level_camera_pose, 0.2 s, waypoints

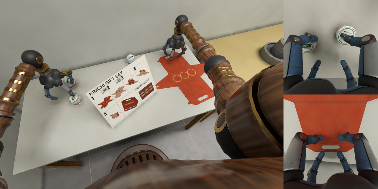R 258 772 820, 0 100 0, -94 0 33, 74, tips 0 -47 179, 47 0 179, 0 47 179, -47 0 179. L -526 733 452, 0 100 0, 87 0 -50, 119, tips 0 69 179, 70 0 179, 0 -70 179, -70 0 179. Base. Camera 1621, 0 87 49, 100 0 0
R564693455500600500406500533074t500500500i500500500m500500500r500500500 L369683363500600500587500450119t500500500i500500500m500500500r500500500 B500500500

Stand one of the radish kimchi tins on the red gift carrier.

R565698455 L376684359500600500587500450120m500499500
